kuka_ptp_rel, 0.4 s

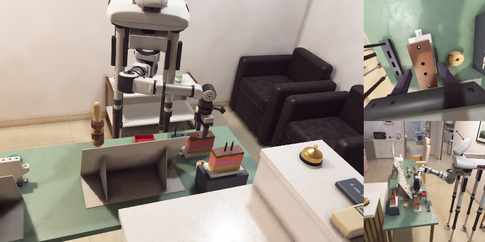R joints 20 102 -88 109 -78 88 -17, 626 272 118, 0 1 -100, 96 27 1, 64. Torso joints 568. Base. Camera 1952 -63 1061, -82 14 -55, 9 99 12

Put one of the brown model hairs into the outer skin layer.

PTP_REL {A1 8.37, A2 1.06, A3 5.41, A4 10.97, A5 3.08, A6 1.63, A7 3.45}
GRIP(24.5)
